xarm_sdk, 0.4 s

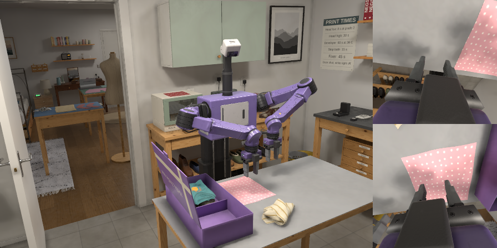R 420 -103 123, -1 0 -100, 0 -100 0, 49. L 326 119 124, 0 0 -100, -1 -100 0, 49. Base. Camera 1524 -966 786, -87 40 -27, 43 90 -5
right.set_servo_cartesian([420.2, -102.6, 123.3, 179.9, 0.3, 0.1])
right.set_gripper_position(444)
left.set_servo_cartesian([326.4, 119.2, 123.5, -179.9, 0.1, -0.4])
left.set_gripper_position(441)
base.move(0.0, 0.0, 0.0)

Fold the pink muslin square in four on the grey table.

right.set_servo_cartesian([459.1, -49.5, 78.4, 180.3, 0.0, -0.1])
right.set_gripper_position(327)
left.set_servo_cartesian([272.5, 44.8, 79.4, -180.3, 0.0, -0.2])
left.set_gripper_position(333)
